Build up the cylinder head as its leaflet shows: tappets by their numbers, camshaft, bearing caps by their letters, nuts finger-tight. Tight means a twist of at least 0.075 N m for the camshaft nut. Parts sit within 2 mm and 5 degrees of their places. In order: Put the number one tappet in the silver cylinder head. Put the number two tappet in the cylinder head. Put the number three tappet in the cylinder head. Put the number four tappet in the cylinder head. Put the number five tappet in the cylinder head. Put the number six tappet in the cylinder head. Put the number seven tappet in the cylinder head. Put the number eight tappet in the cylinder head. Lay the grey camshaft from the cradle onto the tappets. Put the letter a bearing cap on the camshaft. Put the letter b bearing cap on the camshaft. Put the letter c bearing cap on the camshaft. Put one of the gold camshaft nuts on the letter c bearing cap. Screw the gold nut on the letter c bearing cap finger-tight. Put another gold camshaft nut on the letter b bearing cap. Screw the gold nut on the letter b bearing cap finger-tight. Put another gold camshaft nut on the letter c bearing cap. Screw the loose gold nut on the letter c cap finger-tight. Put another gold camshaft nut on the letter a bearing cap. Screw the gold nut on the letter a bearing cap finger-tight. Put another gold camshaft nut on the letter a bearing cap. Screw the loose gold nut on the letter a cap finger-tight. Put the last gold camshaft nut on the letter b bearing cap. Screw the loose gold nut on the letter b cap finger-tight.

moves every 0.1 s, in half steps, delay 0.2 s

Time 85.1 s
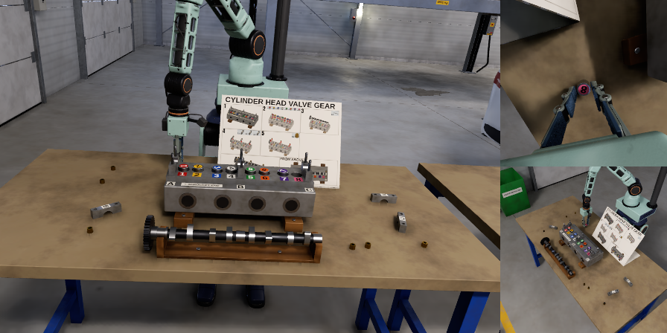C523 R447632560500600500504500400030e459478584

hold
hold
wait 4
R502478499
R507452496
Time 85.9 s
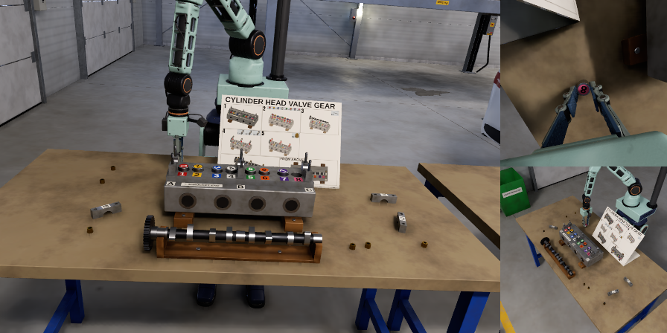C523 R447632560500600500504500400029e459478584

R527432487e533450535
R548426475
R563430465
R577438457
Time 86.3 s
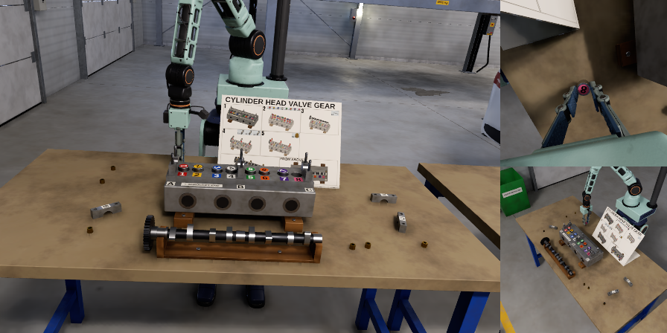C523 R451621558500600499504499400029e466469591

R582446454
R582450454
R584454453
R586456452
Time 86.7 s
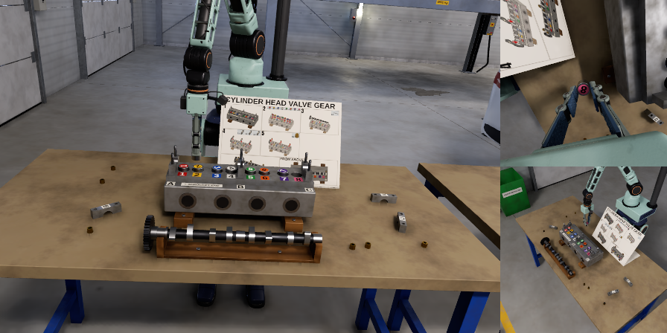C523 R468608549500600500504500400029e480462593

R587458451
R586460452
R587460454
R589462452e529500497
